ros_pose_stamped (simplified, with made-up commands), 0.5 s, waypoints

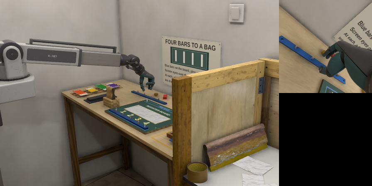R 844 -53 65, -1 0 -100, 100 1 -1, 35, tips 15 23 122, 24 72 123, 7 73 123, -9 31 78, -18 32 70. Base. Camera -301 -1673 645, 53 79 -29, 82 -57 -4
pose: {position: {x: 0.8439, y: -0.0534, z: 0.0655}, orientation: {x: -0.702, y: -0.712, z: 0.005, w: 0.005}}
gripper: {position: 0.0347}
thumb: {thumb_x: 0.0152, thumb_y: 0.0225, thumb_z: 0.1222}
index: {index_x: 0.0236, index_y: 0.0719, index_z: 0.1231}
middle: {middle_x: 0.0066, middle_y: 0.0725, middle_z: 0.1226}
ring: {ring_x: -0.0088, ring_y: 0.0310, ring_z: 0.0783}
little: {little_x: -0.0182, little_y: 0.0320, little_z: 0.0700}
base: {forward: 0.0000, left: 0.0000, turn_left: 0.000}

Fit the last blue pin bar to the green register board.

pose: {position: {x: 0.8498, y: -0.0562, z: 0.0138}, orientation: {x: -0.699, y: -0.715, z: 0.005, w: 0.005}}
gripper: {position: 0.0345}
thumb: {thumb_x: 0.0153, thumb_y: 0.0218, thumb_z: 0.1222}
index: {index_x: 0.0231, index_y: 0.0727, index_z: 0.1230}
middle: {middle_x: 0.0065, middle_y: 0.0730, middle_z: 0.1234}
ring: {ring_x: -0.0091, ring_y: 0.0309, ring_z: 0.0770}
little: {little_x: -0.0179, little_y: 0.0326, little_z: 0.0708}
base: {forward: 0.0000, left: 0.0001, turn_left: 0.000}
